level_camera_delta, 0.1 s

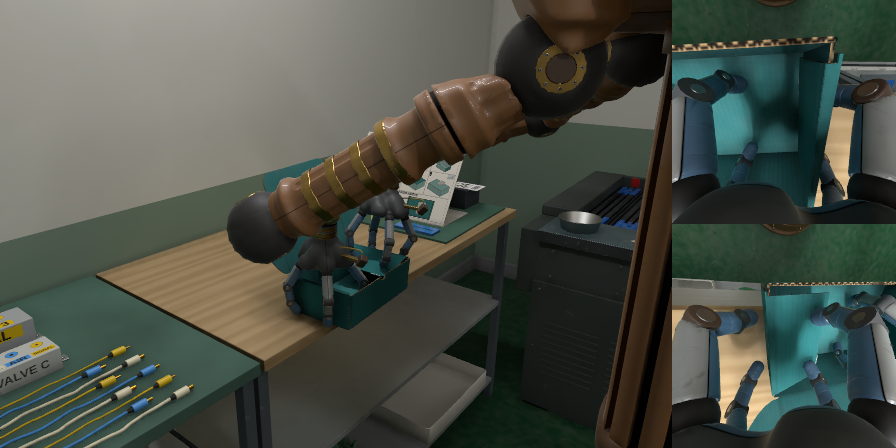R 104 560 1347, -14 98 -17, -98 -16 -15, 102, tips 0 -62 179, 62 1 179, 0 60 179, -62 0 179. L -34 620 1183, -1 100 -1, 10 -1 -99, 127, tips 0 69 179, 79 0 179, 0 -78 179, -68 0 179. Base. Camera 642, 0 33 94, 100 1 0

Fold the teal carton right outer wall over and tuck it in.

R501517503509500493504t500498500i500499500m500503499r498500500 L501513496495501504497t500500500i499501502m503503501r500500500 B500500500
